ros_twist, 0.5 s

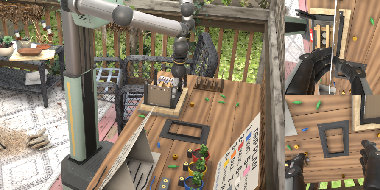R 646 -123 251, -1 1 -100, -21 98 1, 126, tips 0 -74 145, 23 73 147, 0 73 147, -23 73 146. L 519 135 284, -16 -4 -99, 95 26 -16, 0, tips 0 7 144, 23 -7 146, 0 -6 146, -23 -6 146. Base. Camera 1361 -1646 1113, -46 75 -47, 85 53 2

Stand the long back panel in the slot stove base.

right_twist: {linear: {x: 0.000, y: 0.000, z: 0.000}, angular: {x: 0.00, y: 0.00, z: 0.00}}
right_gripper: {position: 0.126}
right_thumb: {thumb_x: 0.000, thumb_y: 0.000, thumb_z: 0.000}
right_index: {index_x: 0.000, index_y: 0.000, index_z: 0.000}
right_middle: {middle_x: 0.000, middle_y: 0.000, middle_z: 0.000}
right_ring: {ring_x: 0.000, ring_y: 0.000, ring_z: 0.000}
left_twist: {linear: {x: -0.001, y: 0.000, z: -0.037}, angular: {x: 0.00, y: 0.00, z: 0.00}}
left_gripper: {position: 0.000}
left_thumb: {thumb_x: 0.000, thumb_y: 0.000, thumb_z: 0.000}
left_index: {index_x: 0.000, index_y: 0.000, index_z: 0.000}
left_middle: {middle_x: 0.000, middle_y: 0.000, middle_z: 0.000}
left_ring: {ring_x: 0.000, ring_y: 0.000, ring_z: 0.000}
cmd_vel: {linear: {x: 0.000, y: 0.000}, angular: {z: 0.000}}
